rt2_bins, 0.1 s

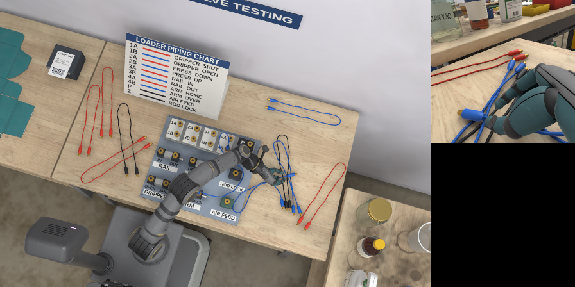R 476 -421 23, 41 -67 -62, -85 -52 0, 6, tips 13 26 104, 13 53 106, 5 37 62. Base. Camera -39 -263 1957, 28 7 -96, 29 -96 2

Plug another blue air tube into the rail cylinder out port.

0 129 127 125 128 128 128 235 128 128 128 128 128 128 128 128 128 128 128 128
